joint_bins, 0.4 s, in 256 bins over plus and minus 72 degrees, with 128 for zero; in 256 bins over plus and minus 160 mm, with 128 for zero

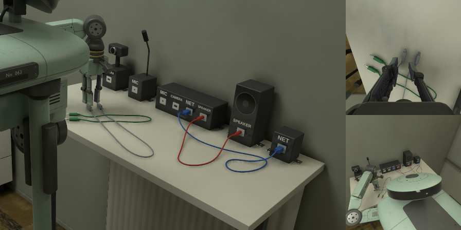R joints -84 108 62 122 59 102 54, 555 100 51, 0 0 -100, 98 -19 0, 26. Torso joints 614. Base. Camera -524 -810 592, 81 44 -38, 52 -85 11

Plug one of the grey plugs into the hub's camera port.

129 129 130 127 127 129 130 56 128 128 128 128
